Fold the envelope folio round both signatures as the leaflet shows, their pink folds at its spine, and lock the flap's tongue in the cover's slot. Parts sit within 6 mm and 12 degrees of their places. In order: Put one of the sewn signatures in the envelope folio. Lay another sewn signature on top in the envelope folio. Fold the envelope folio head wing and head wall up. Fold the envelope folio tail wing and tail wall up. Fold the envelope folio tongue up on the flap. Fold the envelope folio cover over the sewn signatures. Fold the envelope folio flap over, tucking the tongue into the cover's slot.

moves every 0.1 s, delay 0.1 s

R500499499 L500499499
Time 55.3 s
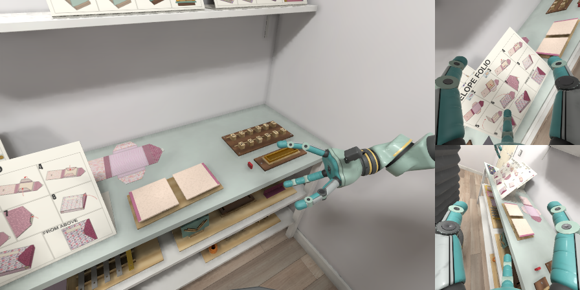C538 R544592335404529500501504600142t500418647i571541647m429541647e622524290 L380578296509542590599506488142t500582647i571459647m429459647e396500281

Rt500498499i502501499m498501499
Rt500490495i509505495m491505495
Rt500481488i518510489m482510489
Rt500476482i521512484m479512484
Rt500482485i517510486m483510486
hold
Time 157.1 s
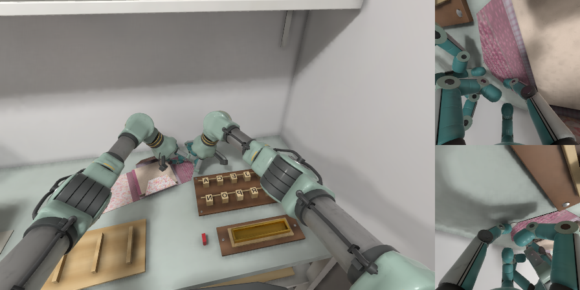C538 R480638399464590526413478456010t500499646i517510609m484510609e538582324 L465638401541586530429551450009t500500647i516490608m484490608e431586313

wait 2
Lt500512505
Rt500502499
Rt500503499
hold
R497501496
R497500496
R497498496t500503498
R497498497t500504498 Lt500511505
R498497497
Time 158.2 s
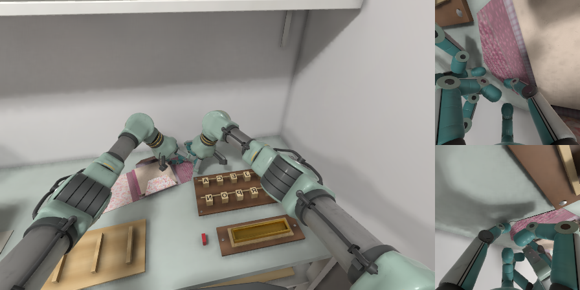C538 R479637399464590526413478456011t500498648i517510609m484510609e538582324 L465638401541586530429551450009t500500646i516490608m484490608e431586313

R498496497t500505497
R498496497t500506497
Rt500506496 Lt500511506
hold
Rt500506496
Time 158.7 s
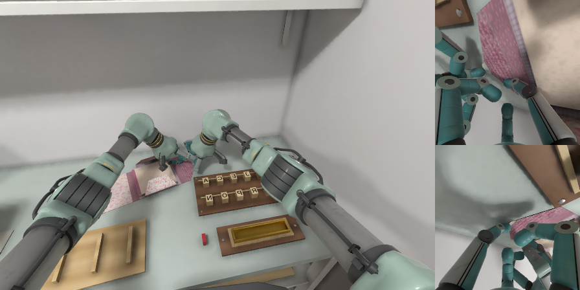C538 R479637399464590525413478456010t500498648i517510609m484510609e538582324 L465638400541586530429551450009t500500646i516490608m484490608e431586313

hold
Rt500506497
hold
hold
hold
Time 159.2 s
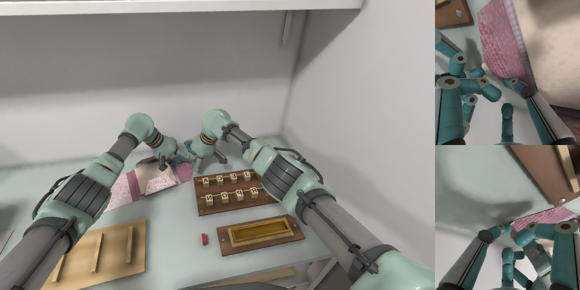C538 R479636399464590526413478456009t500500646i517510609m484510609e538582324 L464638401541586530429551450009t500500647i516490608m484490608e431586313

Lt500512505
hold
hold
Rt500501499 Lt500512505
hold
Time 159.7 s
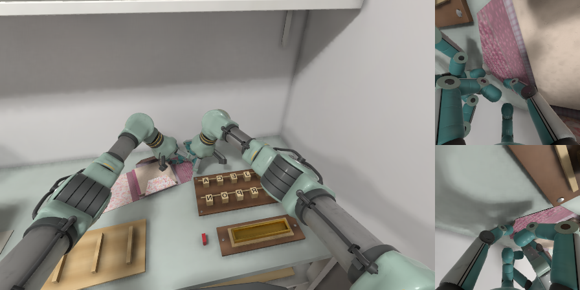C538 R479636399464590525413478456012t500504645i517510609m484510609e538582324 L465638401541586530430551450009t500500647i516490608m484490608e431586313

Rt500499501 Lt500512505
Rt500499501
Rt500498501
Rt500497501
hold
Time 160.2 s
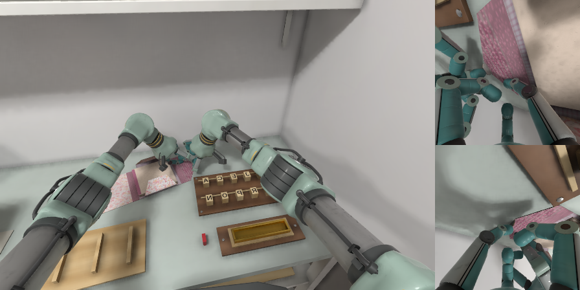C538 R479636398464590525413478456011t500503645i517510609m484510609e538582324 L465638401541586530430551450009t500500646i516490608m484490608e431586313

Rt500497502
hold
hold
hold
hold
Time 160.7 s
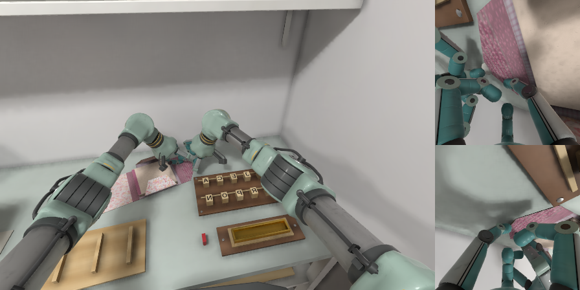C538 R479636399464590525413478456010t500500647i517510609m484510609e538582324 L465638401541586530429551450009t500500646i516490608m484490608e431586313

hold
R499498498
hold
R498497497
R498498496
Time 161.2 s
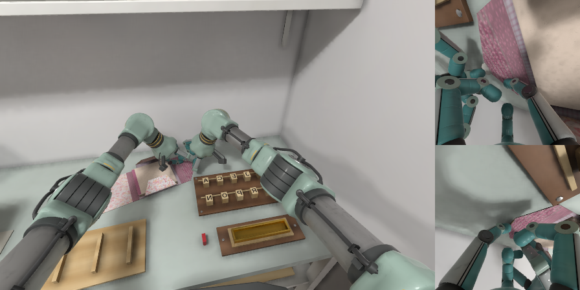C538 R479636398464590525413478456010t500499647i517510609m484510609e538582324 L465638401541586530429551450009t500500646i516490608m484490608e431586313

R497499496
R497500496
R496502495
R497503495
R498503496t500501500
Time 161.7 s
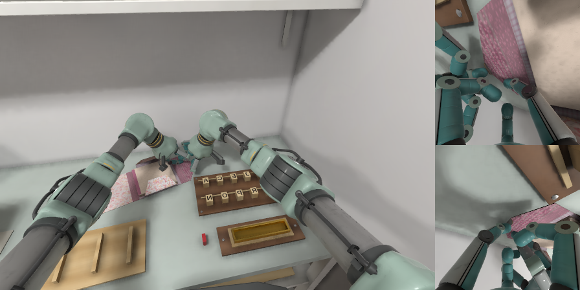C538 R477636397464590525413478456010t500499647i517510609m484510609e538582324 L465638401541586530430551450009t500500646i516490608m484490608e431586313

R499502497
R500501498t500501499
R500501498
hold
hold
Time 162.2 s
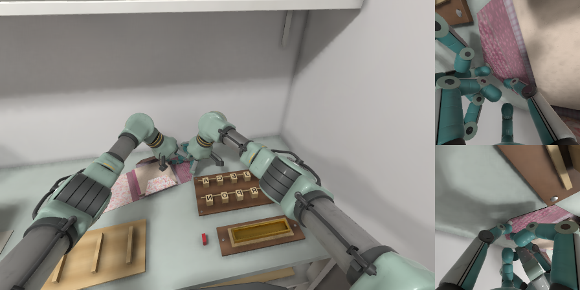C538 R476637397464590525413478456010t500501646i517510609m484510609e537583323 L465638401541586530429551450009t500500646i516490608m484490608e431586313

R500498498t500499501
R501496498
R501493498 Lt500511505
R502491499 L500503496
R502489499 L500500497
R504488499500501500500 L501495497
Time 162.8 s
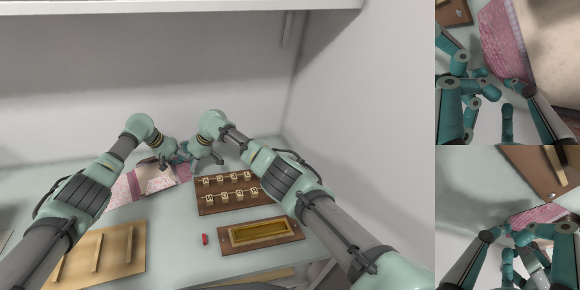C538 R476635397464590525413478456009t500500647i517510609m484510609e538583324 L465638400541586529429551450009t500500647i516490608m484490608e431586313

R513486498500504500500 L501487497
R523484497500508500500 L499478496t500508504
R531483496500511500500 L496463494
R530483496500511500500 L492453490t500493497
R520488497500508500500 L480457480500503501500t500490496
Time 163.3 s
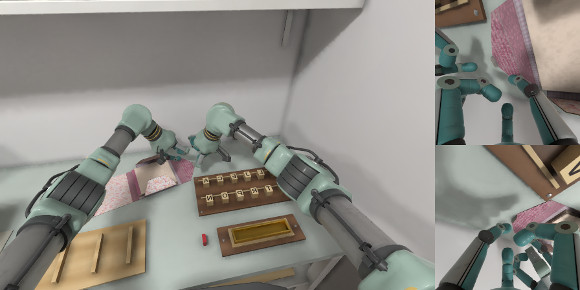C539 R485629396467590529409478465009t500500647i517510609m484510609e548583324 L464628399541587529429550450016t500510651i516490608m484490608e429584312

R508494498 L468468469499506502500t500491496
L459478463498507502500
L459482463498507501500
L473488474498505501500
hold
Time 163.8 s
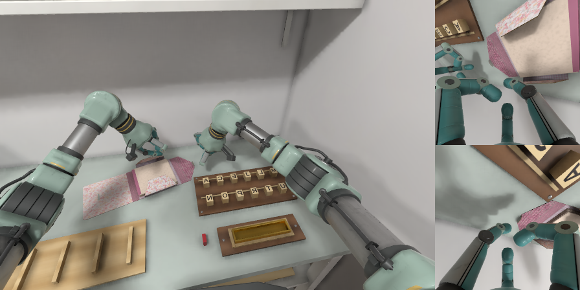C539 R489627396469590531407478470009t500500647i517510609m484510609e553583324 L448616386540588525424547456009t500500647i516490608m484490608e410585306

hold
hold
hold
L500498498
hold
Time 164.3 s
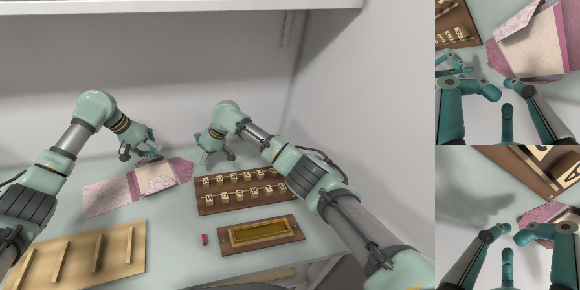C539 R489627396469590531407478470009t500500647i517510609m484510609e553583324 L447615384540589523423546456009t500500647i516490608m484490608e407584305

hold
hold
B500500501
R500499499 B500499511
B500498529
R499498498 B500497543
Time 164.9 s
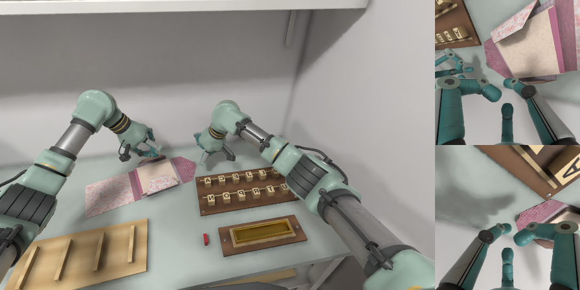C539 R489627396469590531407478470009t500500647i517510609m484510609e552583324 L447615384540589523423546456009t500500647i516490608m484490608e407584305

B500497547
B500497540
B500498524
hold
hold
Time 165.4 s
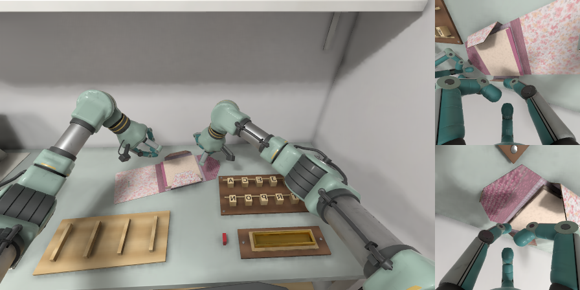C538 R489627396469590531407478470009t500500647i517510609m484510609e553583324 L447615384541588523423547456009t500500647i516490608m484490608e408584305

hold
hold
hold
R509508497 L482503488499498502500
R517518497 L464508479498496503500
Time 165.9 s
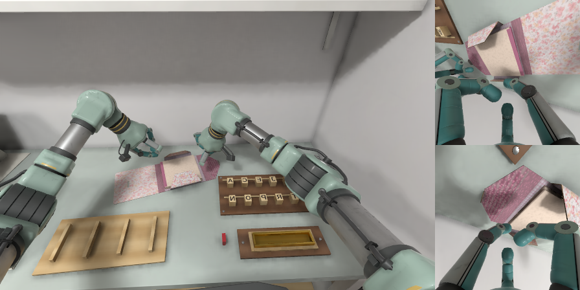C539 R488627396469590531407478470009t500500647i517510609m484510609e552583324 L447615384540589523423546456009t500500647i516490608m484490608e407584305

R518524497 L451513473497495504500
R511522498 L450514474497496504500
R506517498 L450516476497498505500
R503512499 L450518479497499506500
R502507499 L451520481496500506500
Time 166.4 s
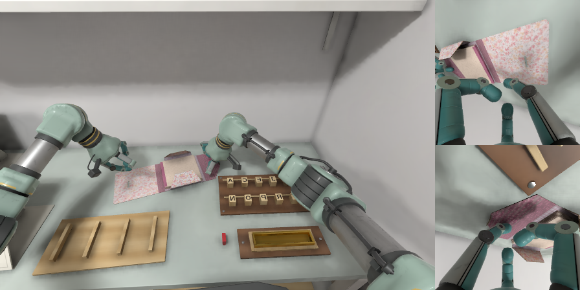C538 R494637396469590531407478470010t500501646i517510609m484510609e557589322 L424622373532592521423539450009t500500647i516490608m484490608e393588295

R501508498 L455523483496500505500
Rt500497502 L467528488497500504500
Rt500495503 L481532493
R499506497 L493526497
Rt500493504 L499516498
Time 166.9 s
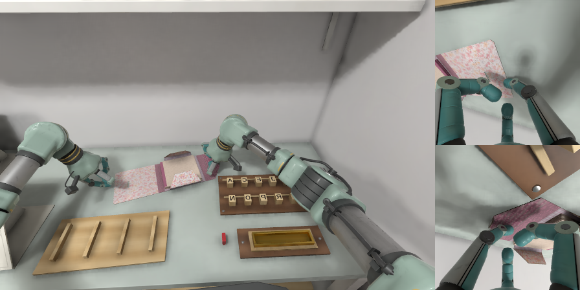C538 R495638397468590531407478470012t500504644i517510609m484510609e557590323 L407636368527595517421532448009t500500647i516490608m484490608e387591288

Rt500492505 L501506499
Rt500491505
Rt500490505 L501500500
Rt500490506 Lt500502501
Rt500490506 Lt500503501
Rt500489506 L504499500
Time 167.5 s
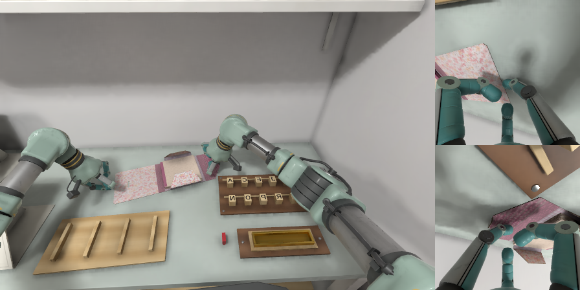C538 R495638397468589531407478470011t500503645i517510609m484510609e557590323 L406638368526595517421532448010t500498646i516490608m484490608e387593288

L508499502t500503501
Rt500488506 L510499503
L510499503t500503502
Rt500487507 L508499502
Lt500501501
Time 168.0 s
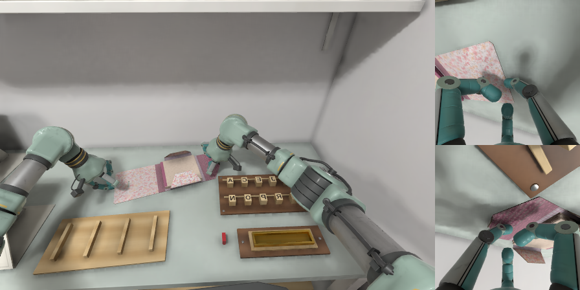C538 R494638397468589531407478470011t500502645i517510609m484510609e557590323 L409638369526595517421531448010t500501647i516490608m484490608e388593289

Rt500487507
Lt500498499
Rt500487506
Lt500497499
hold
Rt500486507 L505501500t500496499
L505498500
L505495500t500496498
Rt500486507 L505491500t500495497
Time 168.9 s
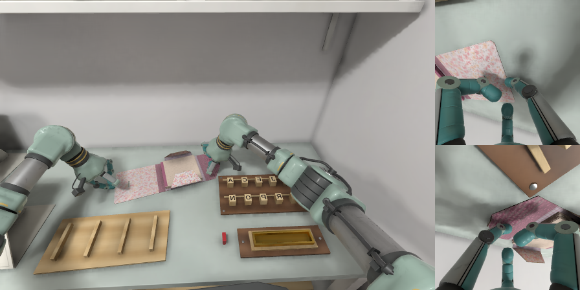C538 R495638397468589531407478470010t500501646i517510609m484510609e557590323 L409637369526595517420531448011t500503649i516490608m484490608e389593290

Rt500485507 L504488500
L504489501t500492496
L504491501t500492496
L505487501t500491495e504498505
Rt500484507 L506480501
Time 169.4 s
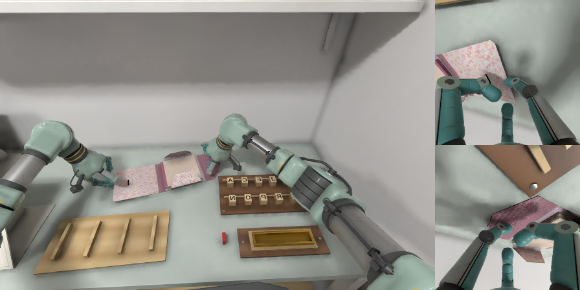C538 R495638397468589531407478470010t500501646i517510609m484510609e557590323 L410634369525595517420531448011t500503648i516490608m484490608e388591290

L510471503501500498500t500491495
L514466504502500496500t500491495
L519462506503500494500
L524462507504500493500t500492495
L530463509505500492500
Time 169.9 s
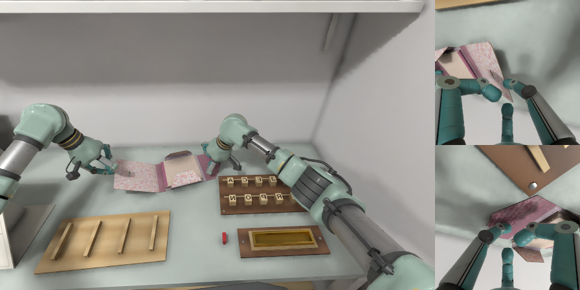C538 R495638397468589531407478470010t500500647i517510609m484510609e557590323 L414619371530593520422536449011t500497645i516490608m484490608e388586292

L534466510506500491500t500498499
L537470512506500491500
L539475513506500491500t500501501
L542481514506500491500t500502502
L543488514506500492500t500503502
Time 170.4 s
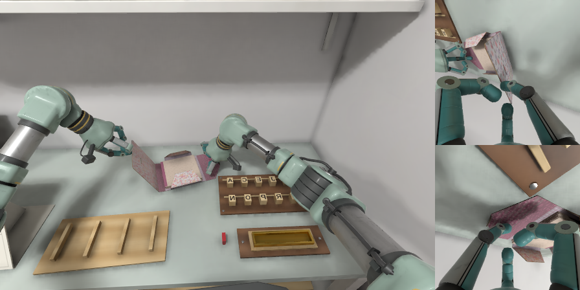C538 R494638397468589531407477470009t500500646i517510609m484510609e557590323 L431605376542586528428551452013t500494643i516490608m484490608e391582296

L542496513505500494500t500504502
L538501512503500496500t500504502e525511513
L525502508t500504502e519508509
hold
hold
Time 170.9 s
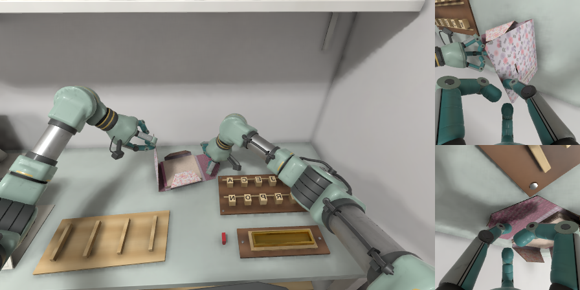C538 R494637397468589531407477470009t500500646i517510609m484510609e556590323 L447604381549581532432559455010t500499646i516490608m484490608e400586301

L500500499
hold
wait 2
L500500501
Rt500486506
hold
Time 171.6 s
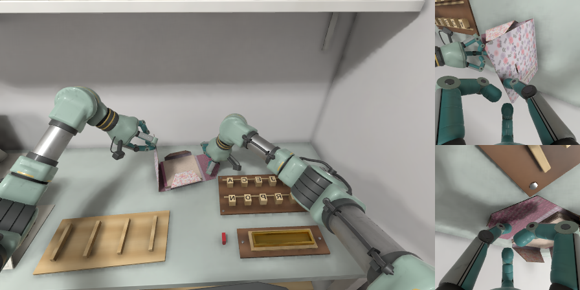C538 R494638397468589531407477470009t500500646i517510609m484510609e556590323 L447604381549581533432559455009t500500647i516490608m484490608e400586301

hold
hold
L498517499498500503500
L495535498496500506500
L493547498495500507500
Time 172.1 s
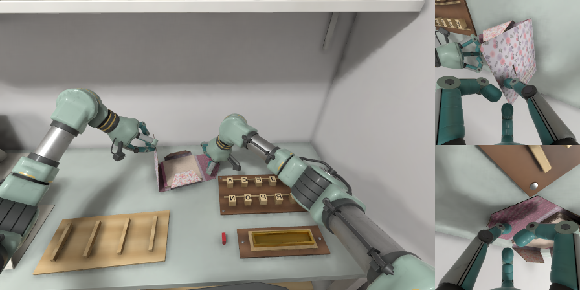C538 R494638397468589531407477470009t500500646i517510609m484510609e556590323 L446608381547582531431557455009t500500647i516490608m484490608e400587301

L492548498494500508500
L493547498493500510500
L495545498492500512500
Rt500487507 L497539498493500512500
L499532499493500511500
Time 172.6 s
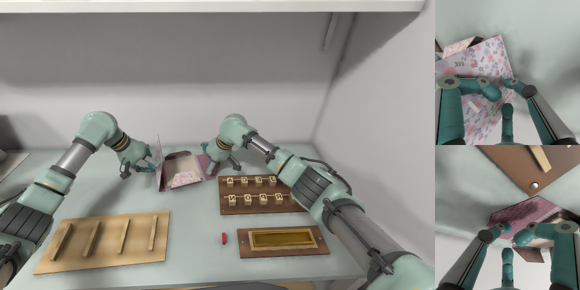C538 R494638397468589531407477470009t500500646i517510609m484510609e556590323 L442631380534592522424540449009t500500647i516490608m484490608e404593301

L502519500
L505507501498500504500
L505500502
Rt500485506 L506499502
L505498501i501500501
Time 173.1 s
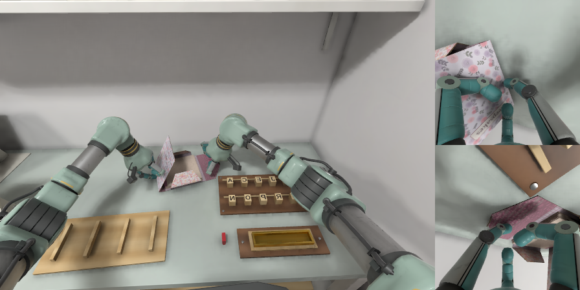C538 R494638397468589532407477470010t500501647i517510609m484510609e556590323 L443638381525595517420531448010t500501647i516490608m484490608e409593303

Rt500486506 L504496500
L504495500t500498499
L504494500t500497498
L504493500t500496498
L505492501
